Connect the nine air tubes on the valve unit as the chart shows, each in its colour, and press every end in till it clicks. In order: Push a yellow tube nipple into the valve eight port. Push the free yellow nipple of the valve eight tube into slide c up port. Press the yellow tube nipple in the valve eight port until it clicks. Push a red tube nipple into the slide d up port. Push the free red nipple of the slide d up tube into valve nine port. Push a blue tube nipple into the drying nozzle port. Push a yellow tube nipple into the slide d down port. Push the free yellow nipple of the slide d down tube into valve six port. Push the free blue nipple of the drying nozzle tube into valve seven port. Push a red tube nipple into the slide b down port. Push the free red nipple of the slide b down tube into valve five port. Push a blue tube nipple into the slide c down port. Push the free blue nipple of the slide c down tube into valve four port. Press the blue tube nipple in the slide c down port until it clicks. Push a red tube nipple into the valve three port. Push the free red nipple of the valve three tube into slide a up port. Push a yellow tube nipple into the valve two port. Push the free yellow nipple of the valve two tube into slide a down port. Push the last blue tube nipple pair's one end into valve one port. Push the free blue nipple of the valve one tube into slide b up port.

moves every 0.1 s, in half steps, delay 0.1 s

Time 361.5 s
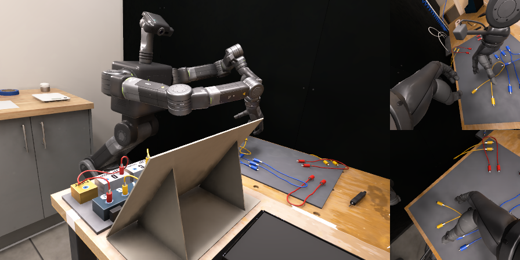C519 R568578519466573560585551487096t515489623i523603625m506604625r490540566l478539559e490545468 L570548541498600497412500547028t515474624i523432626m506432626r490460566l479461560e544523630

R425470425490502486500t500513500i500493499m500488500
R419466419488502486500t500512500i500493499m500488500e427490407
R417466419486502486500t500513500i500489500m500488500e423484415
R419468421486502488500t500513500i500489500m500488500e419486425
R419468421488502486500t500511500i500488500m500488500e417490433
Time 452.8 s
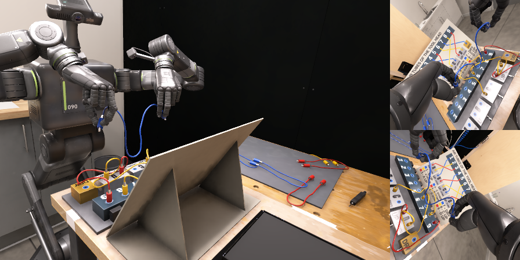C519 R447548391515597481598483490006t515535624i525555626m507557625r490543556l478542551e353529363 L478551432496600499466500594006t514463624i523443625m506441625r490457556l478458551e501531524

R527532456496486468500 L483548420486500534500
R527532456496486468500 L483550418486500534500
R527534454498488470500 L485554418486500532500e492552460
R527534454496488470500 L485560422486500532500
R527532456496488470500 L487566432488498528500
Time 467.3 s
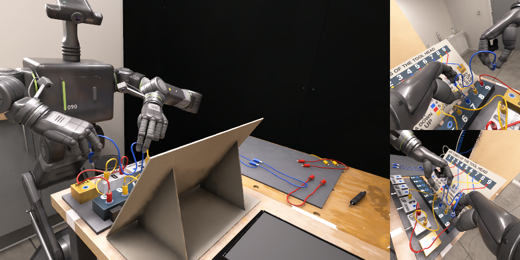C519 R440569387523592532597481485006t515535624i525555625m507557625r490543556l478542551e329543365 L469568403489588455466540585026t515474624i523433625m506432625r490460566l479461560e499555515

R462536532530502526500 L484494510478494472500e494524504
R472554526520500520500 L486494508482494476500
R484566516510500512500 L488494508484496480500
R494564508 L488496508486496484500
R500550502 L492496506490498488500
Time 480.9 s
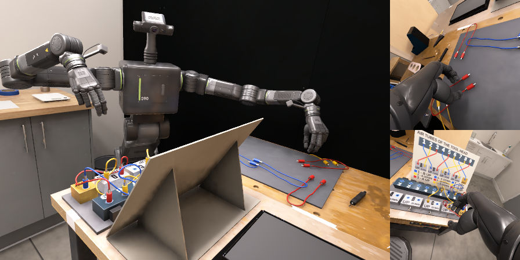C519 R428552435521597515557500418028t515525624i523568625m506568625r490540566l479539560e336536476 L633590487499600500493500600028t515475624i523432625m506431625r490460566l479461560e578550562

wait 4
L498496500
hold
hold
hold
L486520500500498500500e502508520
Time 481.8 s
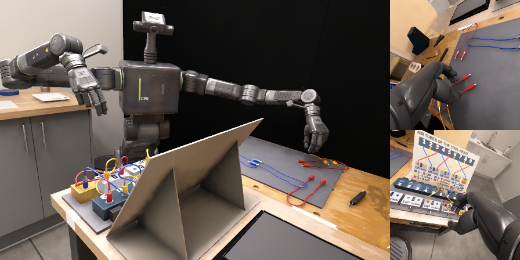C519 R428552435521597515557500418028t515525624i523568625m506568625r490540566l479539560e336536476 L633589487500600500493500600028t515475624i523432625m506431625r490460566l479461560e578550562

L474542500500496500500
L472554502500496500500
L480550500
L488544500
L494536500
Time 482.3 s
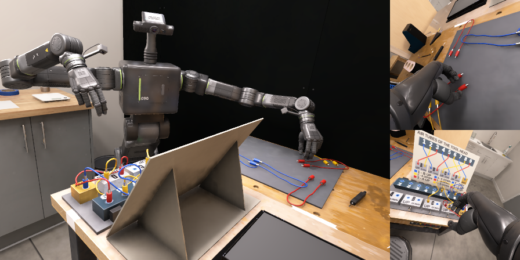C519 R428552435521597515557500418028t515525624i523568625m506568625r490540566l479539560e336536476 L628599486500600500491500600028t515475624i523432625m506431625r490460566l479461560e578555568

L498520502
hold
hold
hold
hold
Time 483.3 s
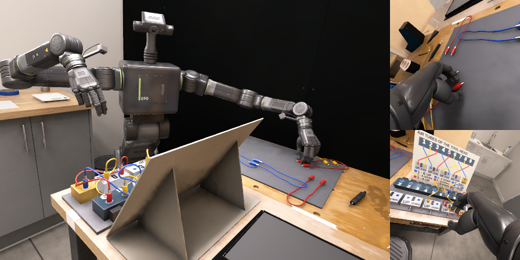C519 R428552435521597515557500418028t515525624i523568625m506568625r490540566l479539560e336536476 L628604487500600500491500600027t515475624i523432625m506432626r490460566l479461560e577557569

Lm500499500
Lt500499500i500501500m500502500
Lt500495500i500504500m500505500
L498500500m500505500
Lt500496500i500504500m500505500
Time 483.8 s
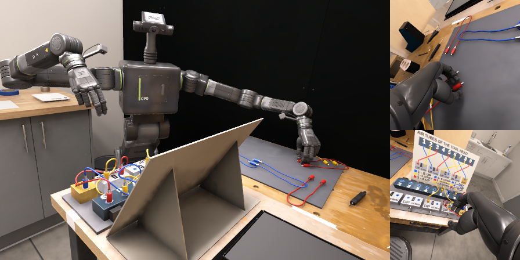C519 R428552435521597515557500418028t515525624i523568625m506568625r490540566l479539560e336536476 L628604487500600500491500600024t515473624i523433625m506435625r490460566l479461560e577557569

Lt500496500i500504500m500505500
Li500504500m500505500
Lt500496500i500504500m500504500
L500500502t500498500i500504500m500501499
Lt500501500i500504500
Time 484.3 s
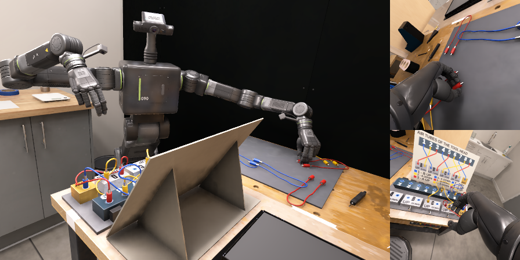C519 R428552435521597515557500418028t515525624i523568625m506568625r490540566l479539560e336536476 L628604486500600500491500600012t515468624i523440625m506442626r490460566l479461560e577557569

L498500502500498500500t500496499i500501500m500503499l500500499
Lt500491497i499502498m500506498r500500497l500500497
Lt501489496
L500500500t501489497i499503499r500500497l501500497
Lt501491498i500504499m499506498r500500497l501499498
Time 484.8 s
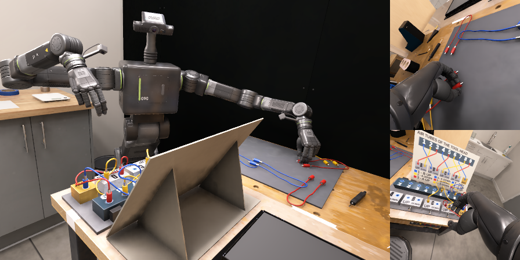C519 R428552435521597515557500418028t515525624i523568625m506568625r490540566l479539560e336536476 L628604487500600500490500600010t515466624i523441625m507443625r491460564l479461557e577557569

Lt500491498l501499498
Lr500500497l500500498
hold
Lm500505498r499500497l500500498
L498486502
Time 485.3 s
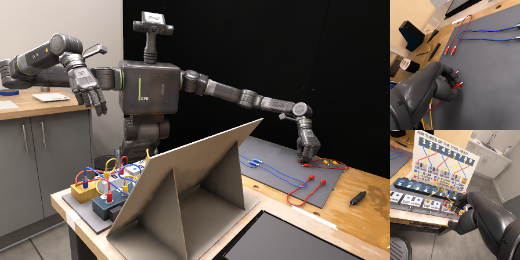C519 R428552435521597515557500418028t515525624i523568625m506568625r490540566l479539560e336536476 L628604486500600500490500600009t516466624i524441625m506443625r491460560l479460554e577557569

L498454502
L490422502500500502500r500499498l500499498
L470402506498498506500
L448398513496494512500
L434402517496492516500r500498499l500499499
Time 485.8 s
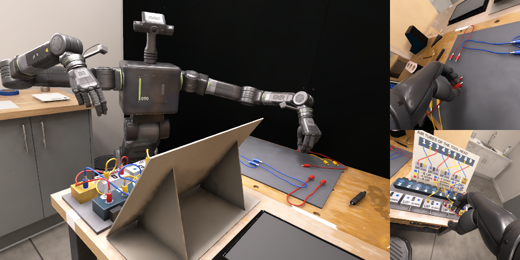C519 R428552435521597515557500418028t515525624i523568625m506568625r490540566l479539560e336536476 L624589487497600499489500599009t516466624i524441625m507443626r490459557l478459551e578553571

L426406517496492518500
L422410515496492518500
L422414517496492518500
L422416517496492520500e500472534
L420414517494492520500e500472530
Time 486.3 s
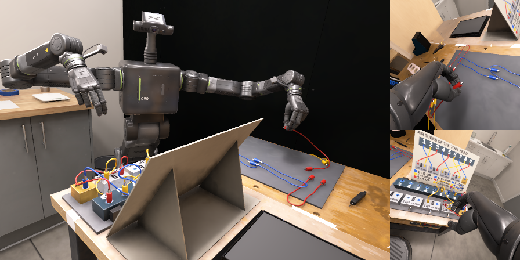C519 R428552435521597515557500418028t515525624i523568625m506568625r490540566l479539560e336536476 L605567491483598495482502598009t515466624i524441625m507443626r490457556l478458551e579547582

L418416517496492520500
L418418517496492520500
L420416517496492520500
L420418517494494520500
L420416517494494520500
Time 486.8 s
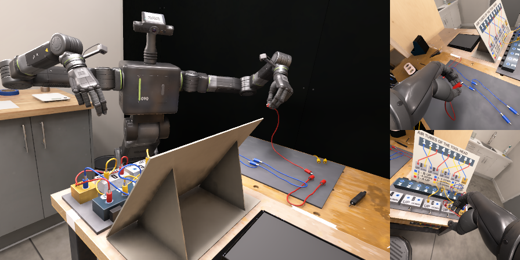C519 R428552435521597515557500418028t515525624i523568625m506568625r490540566l479539560e336536476 L584546495467594489474502597009t515466624i524441625m507443626r490457556l478458551e579542588

L420418519496492520500
L424422517496492520500
L430430515496494518500
L440440513498494514500
L458456508498496510500
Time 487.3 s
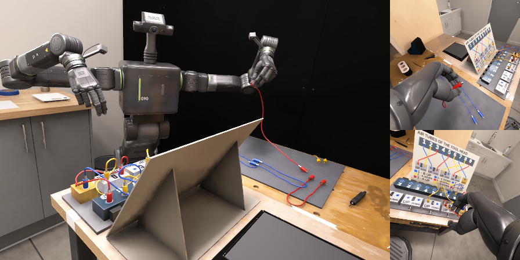C519 R428552436521597515557500418028t515525624i523568625m506568625r490540566l479539560e336536476 L564526499453587483468501595009t515466624i524441625m507443626r490457556l478458551e579539588

L478476504
hold
hold
hold
hold
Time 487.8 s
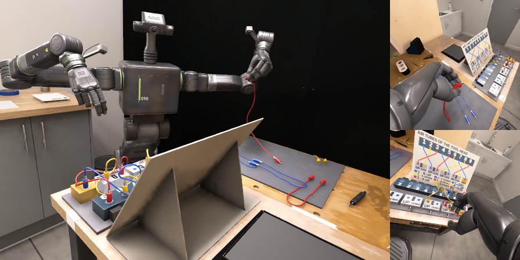C519 R428552435521597515557500418028t515525624i523568625m506568625r490540566l479539560e336536476 L560522500451585482466500594009t515466624i524441625m507443626r490457556l478458551e579538587

hold
L500500500
hold
hold
hold
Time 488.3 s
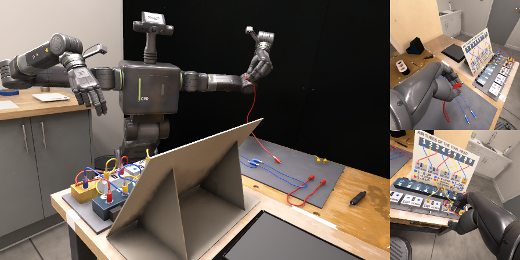C519 R428552435521597515557500418028t515525624i523568625m506568625r490540566l479539560e336536476 L560522500451585482466500594009t515466624i524441625m507443626r490457556l478458551e579538587

hold
L498498498 B500500501
L498498496 B500500503
L496498492500502500500 B500500504
L496498490 B500499505
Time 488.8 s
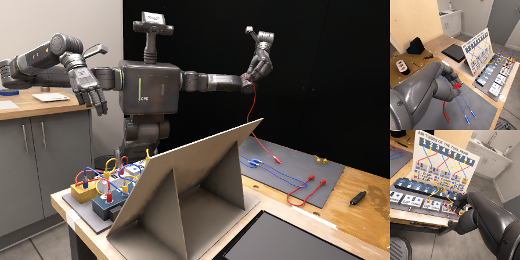C519 R429552435521597515558500418028t515525624i523568625m506568625r490540566l479539560e336536475 L560522500451585482466500594009t515466624i524441625m507443626r490457556l478458551e579538587

L494498488500504500500 B500499507
L492498486 B500499509
L492498484500504500500 B500499510
L492500484500504500500 B500499511
L490498480500506500500 B500499513
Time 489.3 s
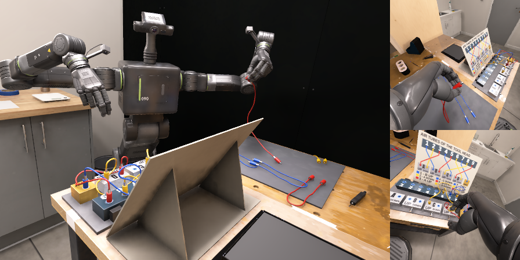C519 R432552435521597515560500420028t515525624i523568625m506568625r490540566l479539560e338536472 L560522500451585482466500594009t515466624i524441625m507443626r490457556l478458551e578538586

L490498478500506500500 B500499514
L490498476500506500500 B499498515
L488498474500506500500 B499498516
L486498472500506500500 B500498518
L486498470500508500500 B500498519
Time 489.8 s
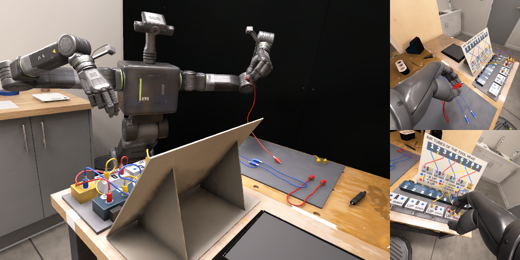C519 R438552434520597517564500423028t515525624i523568625m506568625r490540566l479539560e342536467 L560522500450585482466500594009t515466624i524441625m507443626r490457556l478458551e577537586

L488500468500508500500 B500498520
L486498468498508500500e500494474 B500498521
L484498468498508500500 B500498522
L482498466500510500500 B500498522
L482500464500510500500 B500498523
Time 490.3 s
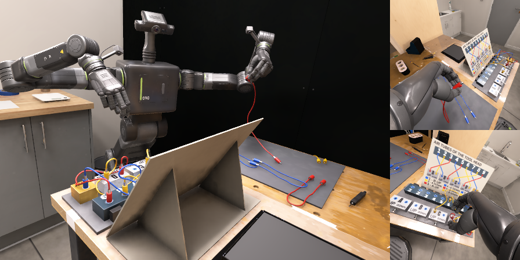C519 R447552434519597518570500429028t515525624i523568625m506568625r490540566l479539560e348535459 L560522500450585482466500594009t515466624i524441625m507443626r490457556l478458551e574536588

L484498462500510500500 B500498524
L484498460500510500500 B499498525
L482498462500510500500 B499498524
L480496462498510500500 B500497525
L480498462498510500500 B500497525
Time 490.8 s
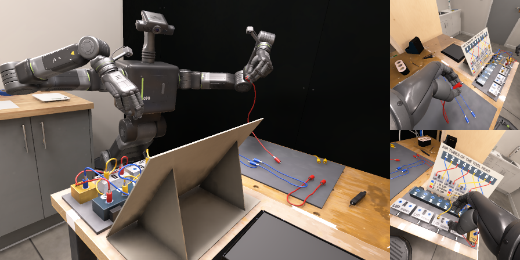C519 R457552434517597520576500435028t515525624i523568625m506568625r490540566l479539560e356535451 L560522500450585483467500594009t515466624i524441625m507443626r490457556l478458551e571536588

L482498460500510500500t501490497 B500497526
L482498460500510500500 B500498526
L482496460500510500500 B500498526
L482498460500510500500 B499498526
L482498462500510500500 B499497526
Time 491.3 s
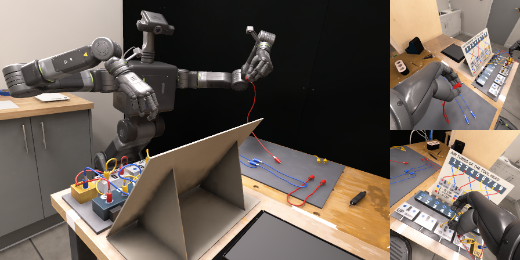C519 R467552435515597521582500442028t515525624i523568625m506568625r490540566l479539560e366535443 L560522499450585483467500594009t516466624i524441625m507443626r490457556l478458551e567535588

L480498462498510498500 B500497526
L480498462498510498500 B500497525
L482498462500510500500 B500498525
L482498464500510500500e496490468 B500498524
L482498466500508500500 B500498524
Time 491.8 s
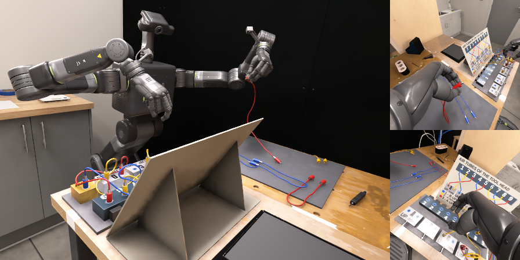C519 R478553437513597523587500450028t515525624i523568625m506568625r490540566l479539560e376535436 L560522499450585483467500594009t516466624i524441625m507443626r490457556l478458551e562533588

L484498468500508500500 B500498523
L484496468498508500500 B500498522
L484498468498508500500 B499498521
L486498470500508500500 B499498520
L484496472500508500500 B500498520
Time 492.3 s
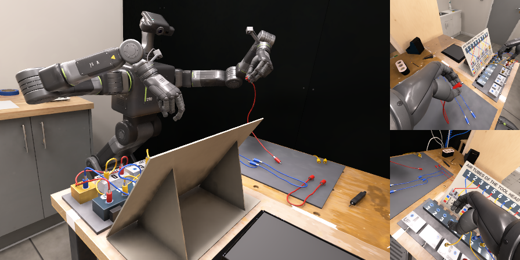C519 R487552440511597523590500457028t515525624i523568625m506568625r490540566l479539560e385536430 L560522499450585482466500594009t516466624i524441625m507443626r490457556l478458551e558531589

L486498474500508500500 B500498519
L490500474500508500500 B500498517
L488498478500506500500 B500498516
L488496480498506500500 B500498515
L490498482498504500500 B500499514
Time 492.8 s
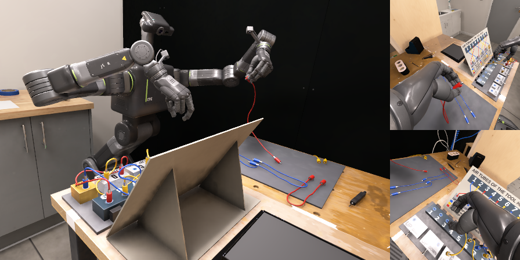C519 R493553442510597524593500463028t515525624i523568625m506568625r490540566l479539560e393536426 L560522499450585483466500594009t516466624i524441625m507443626r490457556l478458551e554530588

L490498482500504500500 B500499512
L492498486500504500500 B500499511
L494498488500504500500 B499499510
L494498490500504498500 B500499508
L494498494 B500499507
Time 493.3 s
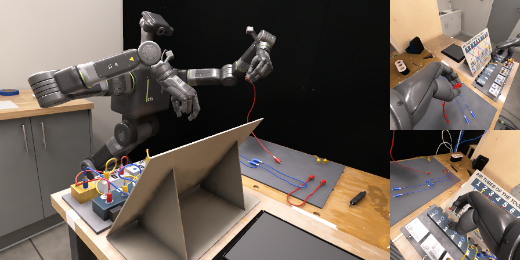C519 R498553444509597525594500467028t515525624i523568625m506568625r490540566l479539560e399536424 L560522499450585482466500594009t516466624i524441625m507443626r490457556l478458551e551529588

L494496496500502500500 B500500505
L498498496 B500500504
hold
hold
L498498502
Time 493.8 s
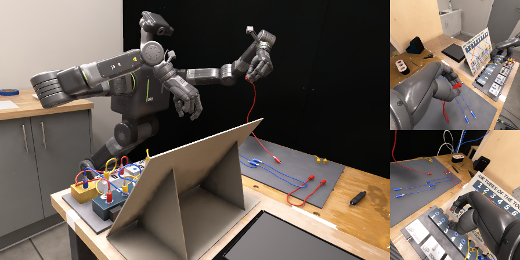C519 R499552445508597525595500468028t515525624i523568625m506568625r490540566l479539560e401536423 L560522499450585482466500594009t516466624i524441625m507443626r490457556l478458551e550529587

hold
hold
hold
R530504520494492500500t500497500i500503500m500503500 L494488522
R562510535486486500500 L490478540
R589516549482480500500 L491472552
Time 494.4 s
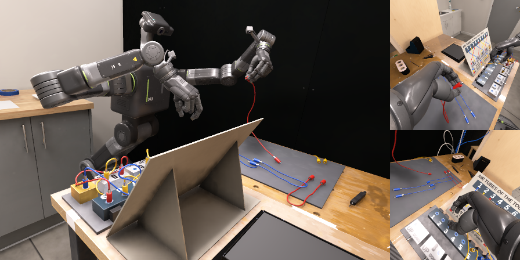C519 R501553446508597524595499470029t515525624i523569625m506569625r490540566l479539560e403536423 L559522500450585483466499594009t516466624i524441625m507443626r490457556l478458551e550529588

R597518555480478500500m500501500 L491472554
R599520557478476500500 L489472550
R597522555478476500500e612490515 L487474548
R597524555480478500500 L487474544
R597526557480478500500 L486476542
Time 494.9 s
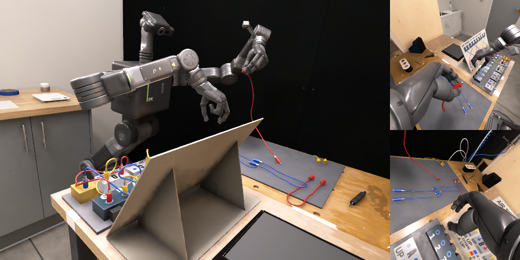C519 R525558458504600508599497490033t515523624i523571625m506571625r490540566l479539560e432534423 L557515512450585482466500594009t516466624i524441625m507443626r490457556l478458551e551528597

R593530561482480500500 L490478538
R593534561482482498500 L490480536
R591536561484482498500e595502549 L490480534
R589538563486484498500e591502555 L490482530
R585538563486486498500 L492484528
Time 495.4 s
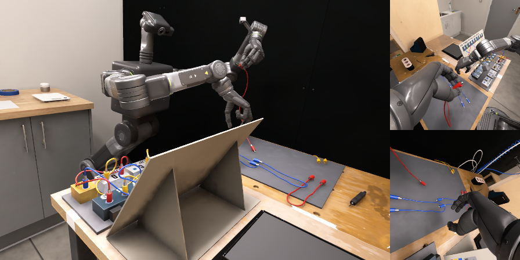C519 R550567473502600493600498508034t515523624i523571625m506571625r490540566l479539560e458534433 L555510522450585482466500594009t516466624i524441625m507443626r490457556l478458551e551526603

R583540561486486498500 L490484526
R575536555488486498500 L492486524
R563532545490488498500 L492486520
R548524535492492498500 L494490512
R536516526494494498500
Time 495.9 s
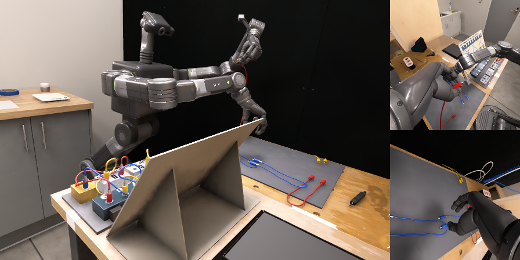C519 R570577487504598482598500521034t515523624i523571625m506571625r490540566l479539560e478537449 L554507529450585482466500594009t516466624i524441625m507443626r490457556l478458551e551526607

R520508514
hold
L496498498
hold
hold
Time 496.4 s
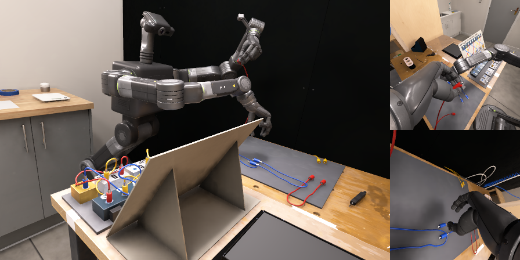C519 R576579491505598480597500523034t515523624i523571625m506571625r490540566l479539560e482538454 L554507529450585482466500594009t516466624i524441625m507443626r490457556l478458551e550525607

hold
hold
R494496498 L494498498
hold
hold
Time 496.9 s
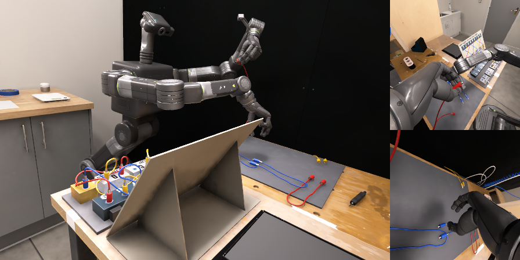C519 R576579491505598480597500523034t515523624i523571625m506571625r490540566l479539560e482538454 L554507529450585482466500594009t516466624i524441625m507443626r490457556l478458551e551525607

R498498500 L496496500
hold
hold
hold
R488498516500508500500 L500502508
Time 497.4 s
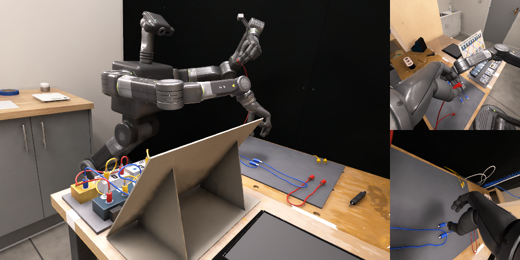C519 R575579490505598480597500523034t515523624i523571625m506571625r490540566l479539560e482538454 L553507529450585482466500594009t516466624i524441625m507443626r490457556l478458551e550525607

R478498536500518500500e508486512 L504506520
R473496554500526500500 L508508532
R471496558500530500500 L510508538
R469498562500530500500 L512510536
R467498562500530500500 L512512534500500500500e496508532
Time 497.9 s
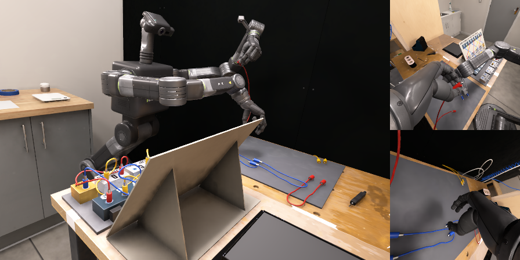C519 R571579500502598479600500507034t515523624i523571625m506571625r490540566l479539560e485535457 L555508535450585482466500594009t516466624i524441625m507443626r490457556l478458551e550527611

R467498560500532500500 L510510530e496506528
R469498560500532500500 L508508528
R469500560500530502500 L506506524
R471496556500528500500 L504504522
R473498548500526500500 L504504518
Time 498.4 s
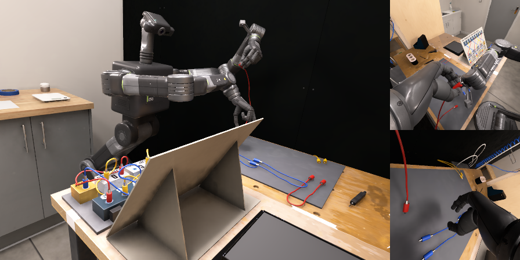C519 R563579516496598480598500480034t515523624i523571625m506571625r490540566l479539560e491533468 L559511543450585482466500594009t516466624i524441625m507443626r490457556l478458551e550530618

R478498538500520500500 L502504516
R482498530500516502500 L502502514
R484498524498512502500 L502502512
R488498514498508500500
hold
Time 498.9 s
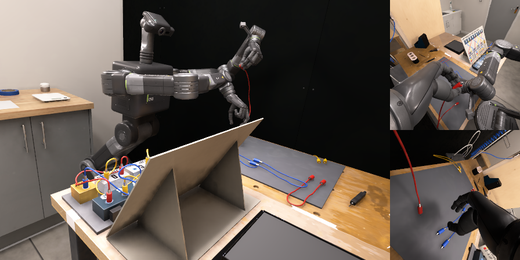C519 R558579526492598481593500463034t515523624i523571625m506571625r490540566l479539560e494533477 L560513547450585482466500594009t516466624i524441625m507443626r490457556l478458551e549531620

hold
hold
R498498500
R500498502502500502500
R506506504508502508500e502502508
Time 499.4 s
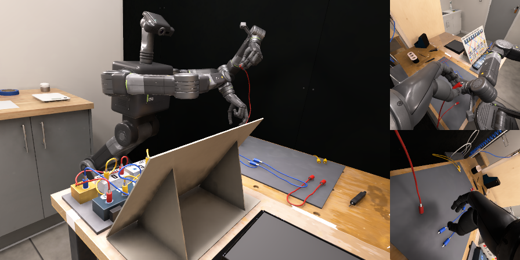C519 R558579526492598480592500462034t515523624i523571625m506571625r490540566l479539560e495533478 L561513547450585482466500594009t516466624i524441625m507443626r490457556l478458551e549531621

R512514508516504516500
R518522510520506522500
R522526514524508524500
R524528514524508526500e510516540
R522530516524506524500e510506542
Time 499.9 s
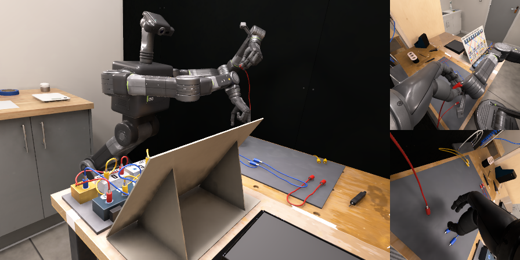C519 R561584529477597494589518459034t515523624i523571625m506571625r490540566l479539560e496537483 L561513547450585482466500594009t516466624i524441625m507443626r490457556l478458551e549531621

R518532518520506520500e509510544
R510536522516506516500
R502536524
R496532522504500502500
R494518514
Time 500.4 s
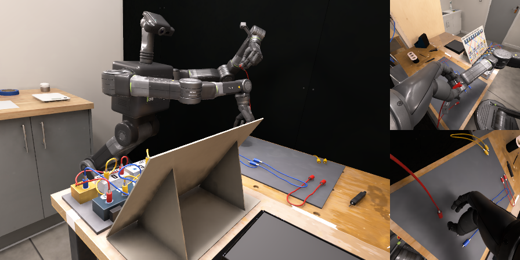C519 R565593535461592511582540460034t515523624i523571625m506571625r490540566l479539560e498541493 L561513547450585482466500594009t516466624i524441625m507443626r490457556l478458551e549531621

hold
Li499503500m499506497
hold
hold
hold
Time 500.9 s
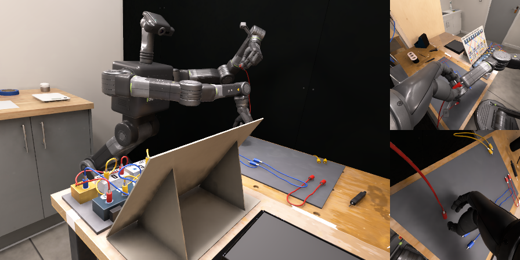C519 R565595537461592511583540460034t515523624i523571625m506571625r490540566l479539560e498542494 L561513547450585482466500594009t516466624i523441626m506443625r490457556l478458551e549531621

hold
hold
R496502506498510496500t500501500m500499500
R494508512494520490500t501502500i500499500
R492512518492524488500t501507499i500497500m500496499r500500499l500500499
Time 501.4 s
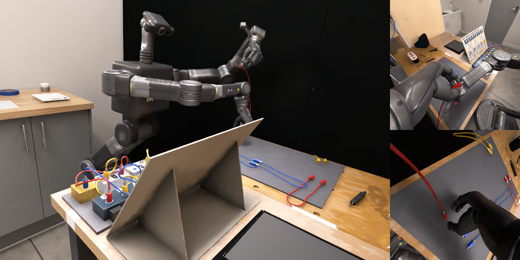C519 R565596537463592512582539458033t515523624i523571625m506571625r490540566l479539560e498542494 L561513547450585482466500594009t516466624i523441626m506443625r490457556l478458551e549531621

R492512518492524490500t500501500i501500500m500499500r500500501l501500500
R490520514494518492500t500505499i500498499m500497499r500500499l500500499
R492528508498510496500t500497500i500500501m500501500r500500501l500500501
R494520502500504498500t500498501i500500501
R496506500t500497501
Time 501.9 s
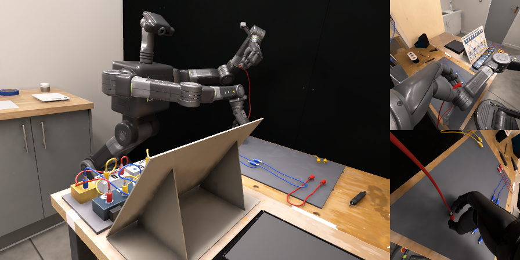C519 R564601541472595512576530442026t515528623i524569625m506568625r490540565l478539559e499545496 L561513548450585482466500594009t516466624i523441626m506443625r490457556l478458551e549531621

hold
Rt500502500i500495499m500498500
Rt500505500i500493499m500496500 Lt499490497i499504498
Rt500505500
Rt500505500i500496500m500496500
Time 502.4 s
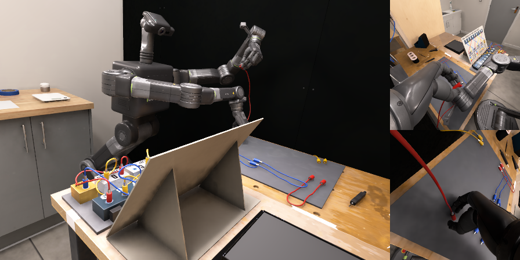C519 R564602541472595512576530442025t515527624i524565625m506567625r490540566l478539560e499545496 L561513547450585482466500594009t516466624i523441626m506443625r490457556l478458551e549531621

Rt500504500i500496500m500496500
Rt500504500i500496500m500496500
Rt500504500i500496500m500496500
Rt500504500i500496500m500496500
Rt499500500i500499500m500496500
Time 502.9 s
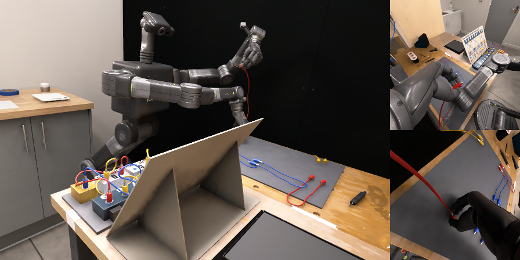C519 R564602541472595512576530442012t515533624i524559625m506561625r490540566l478539560e499545496 L561513547450585482466500594009t515466624i523441625m506443625r490457556l478458551e549531621

Rt500501499m500501500
Rt501507498i499497499m500499499r500500499l501500499
Rt501513496i499495498m500497498r500500497l501500497
Rt502515496i498493498m500494498
Ri498492498r500500497l501500497
